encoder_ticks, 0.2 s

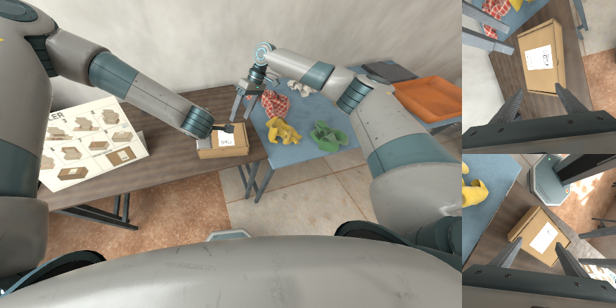R joints 77 28 -79 77 102 -87 12, 649 -99 171, -24 34 -91, -53 74 42, 89. L joints 103 17 -121 129 -131 77 33, 560 50 174, 57 0 -82, -82 -1 -57, 86. Torso joints 763. Base. Head -6 57. Camera 126 -8 675, 54 -5 -84, -10 -100 0
2930,2370,1153,2926,3209,1059,2183,89,3219,2237,670,3513,562,2928,2426,86,763,0,0,2048,1984,2694

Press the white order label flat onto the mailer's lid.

2961,2422,1147,2997,3196,1032,2214,103,3280,2350,664,3547,658,2855,2318,105,764,0,0,2048,1984,2694
